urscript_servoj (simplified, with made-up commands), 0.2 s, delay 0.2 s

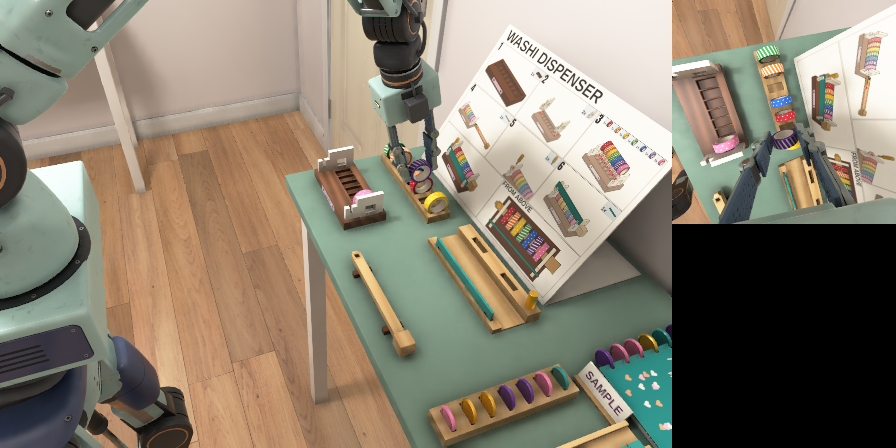R joints -10 49 14 90 -30 30 133, 616 192 98, 25 1 -97, 97 0 25, 40. Torso joints 441. Base. Camera 212 -503 672, 25 70 -67, 94 -34 0
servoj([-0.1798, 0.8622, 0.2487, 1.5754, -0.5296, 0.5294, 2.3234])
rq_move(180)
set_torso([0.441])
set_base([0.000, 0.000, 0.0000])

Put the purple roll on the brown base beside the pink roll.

servoj([-0.2577, 0.7312, 0.2444, 1.7978, -0.5312, 0.4815, 2.4553])
rq_move(185)
